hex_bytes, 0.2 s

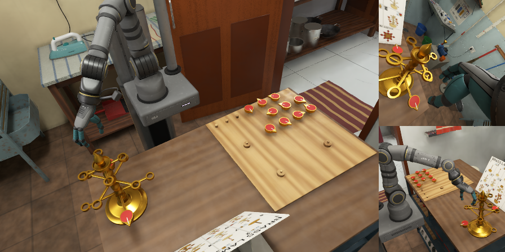R -371 554 530, -1 100 1, -58 0 -82, 49, tips 13 8 104, 18 70 105, 3 70 105. Base. Camera 830, -9 71 70, 99 12 0

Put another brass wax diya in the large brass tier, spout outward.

A367F57267FA7FF6AC63E800800800800800800800800800800800800
